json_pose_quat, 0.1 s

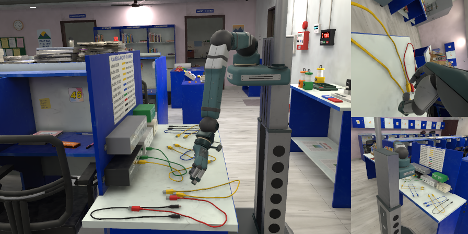R 349 551 37, 50 6 -87, -12 99 0, 19, tips 17 23 107, 17 70 108, 6 44 74. Base. Camera 329 1563 546, 7 -97 -24, -100 -6 -3
{"arm": {"position": [0.349, 0.551, 0.037], "rotation": [0.259, -0.059, 0.964, 0.016], "gripper": 0.019, "thumb": [0.017, 0.023, 0.107], "index": [0.017, 0.070, 0.108], "middle": [0.006, 0.044, 0.074]}, "base": [0.000, 0.000, 0.000]}

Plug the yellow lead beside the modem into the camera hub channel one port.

{"arm": {"position": [0.344, 0.554, 0.025], "rotation": [0.259, -0.063, 0.964, 0.017], "gripper": 0.011, "thumb": [0.017, 0.028, 0.107], "index": [0.017, 0.065, 0.108], "middle": [0.006, 0.044, 0.075]}}
